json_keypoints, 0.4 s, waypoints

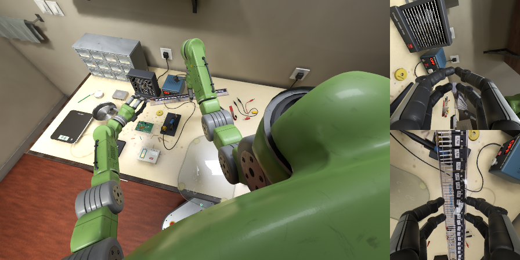R 575 -325 219, 0 0 -100, 93 -37 0, 37, tips 19 -27 146, 18 26 145, -18 27 146, -18 -27 146. L 691 -83 221, 55 -83 -13, -8 -21 97, 0, tips 18 5 146, 18 -8 146, -18 -12 147, -18 9 147. Head -32 60. Camera 92 -36 845, 42 -26 -87, -52 -85 0
{"right": {"points": [575.0, -324.9, 339.3, 548.2, -314.7, 219.3, 601.1, -335.8, 219.2], "thumb": [18.5, -26.8, 145.6], "index": [18.4, 26.3, 145.5], "middle": [-18.4, 26.6, 145.7], "ring": [-18.4, -26.6, 145.7]}, "left": {"points": [625.2, 16.1, 236.6, 690.2, -85.0, 230.3, 691.8, -80.8, 210.8], "thumb": [18.4, 5.3, 146.2], "index": [18.4, -7.7, 146.1], "middle": [-18.4, -11.7, 146.6], "ring": [-18.4, 9.3, 146.8]}, "head": [-0.552, 1.052]}

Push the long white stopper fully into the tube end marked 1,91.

{"right": {"points": [574.4, -325.1, 340.1, 554.5, -317.6, 220.1, 593.8, -333.2, 220.1], "thumb": [18.4, 9.7, 127.0], "index": [18.4, -22.7, 113.5], "middle": [-18.4, -23.3, 113.8], "ring": [-18.4, 22.5, 117.7]}, "left": {"points": [621.5, 13.0, 236.8, 686.5, -88.3, 230.7, 688.2, -83.9, 211.0], "thumb": [18.4, 2.9, 144.9], "index": [18.4, -3.4, 144.6], "middle": [-18.4, -6.1, 144.5], "ring": [-18.4, 2.7, 144.3]}}
